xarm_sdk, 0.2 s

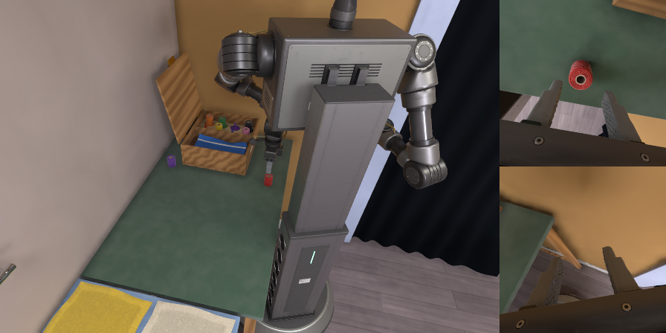R 340 -249 188, 68 13 -72, 20 -98 2, 50. L 213 92 104, 0 0 -100, 93 -37 0, 51. Base. Camera -757 387 969, 74 -16 -65, -16 -99 6
right.set_servo_cartesian([340.4, -248.8, 187.7, 178.7, -44.2, 12.6])
right.set_gripper_position(384)
left.set_servo_cartesian([213.3, 91.9, 104.0, 179.8, 0.0, 68.3])
left.set_gripper_position(393)
base.move(0.0, 0.0, 0.0)

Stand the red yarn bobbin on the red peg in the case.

right.set_servo_cartesian([340.5, -248.5, 187.7, 178.7, -44.2, 12.6])
left.set_servo_cartesian([211.9, 91.1, 101.9, 179.8, 0.1, 68.3])
